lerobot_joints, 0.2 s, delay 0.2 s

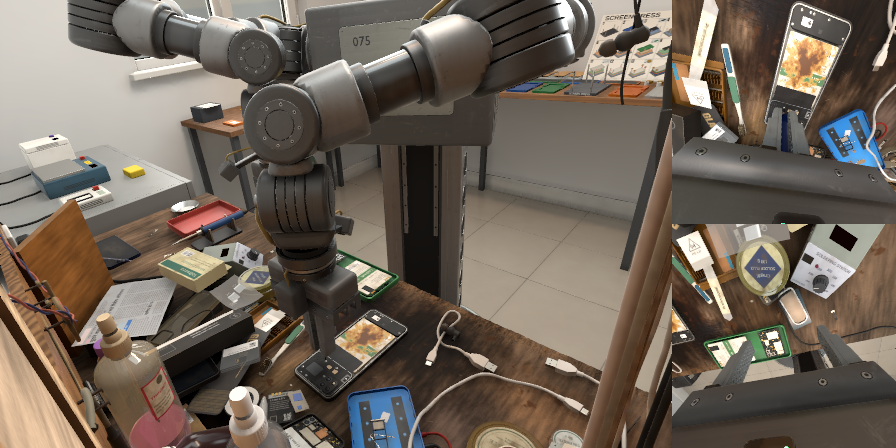R joints 108 19 -108 135 -70 4 48, 370 -140 92, 0 0 -100, -41 -91 0, 88. L joints 97 -5 -110 67 -73 14 142, 572 7 44, 0 0 -100, 35 94 0, 8. Torso joints 624. Base. Camera 912 215 425, -80 -39 -47, -38 92 -11
{"right_j1.pos": 108.2, "right_j2.pos": 19.1, "right_j3.pos": -107.7, "right_j4.pos": 135.4, "right_j5.pos": -69.7, "right_j6.pos": 4.1, "right_j7.pos": 48.4, "right_grip.pos": 80, "left_j1.pos": 96.9, "left_j2.pos": -4.6, "left_j3.pos": -110.2, "left_j4.pos": 67.4, "left_j5.pos": -73.2, "left_j6.pos": 14.2, "left_j7.pos": 142.1, "left_grip.pos": 8, "t1.pos": 624.1, "forward.pos": 0.0, "left.pos": 0.0, "turn_left.pos": 0.0}

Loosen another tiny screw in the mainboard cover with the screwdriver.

{"right_j1.pos": 108.2, "right_j2.pos": 19.1, "right_j3.pos": -107.7, "right_j4.pos": 135.3, "right_j5.pos": -69.7, "right_j6.pos": 4.1, "right_j7.pos": 48.3, "right_grip.pos": 80, "left_j1.pos": 96.8, "left_j2.pos": -4.9, "left_j3.pos": -110.3, "left_j4.pos": 66.8, "left_j5.pos": -73.6, "left_j6.pos": 14.6, "left_j7.pos": 142.2, "left_grip.pos": 0, "t1.pos": 623.9, "forward.pos": 0.0, "left.pos": 0.0, "turn_left.pos": 0.0}
